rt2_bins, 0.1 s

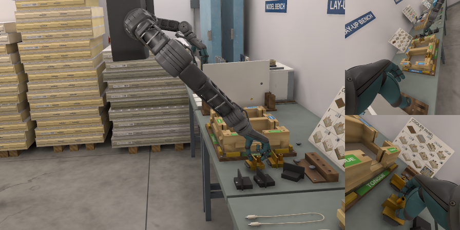R 456 -448 55, 0 0 -100, 100 -2 0, 30, tips 15 20 124, 24 65 126, 6 65 125, -10 41 58. L 412 334 345, 0 0 -100, -64 77 0, 53, tips 15 -13 124, 23 -80 125, 6 -81 126, -10 -40 66. Base. Camera -64 -1671 657, 14 94 -30, 98 -16 -6

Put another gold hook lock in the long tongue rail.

0 127 128 139 128 128 128 214 128 129 128 128 128 128 128 128 128 128 128 128 128 128 128 128 128 128 116 128 128 128 128 128 128 128 128 128 128 128 128 128 128 128
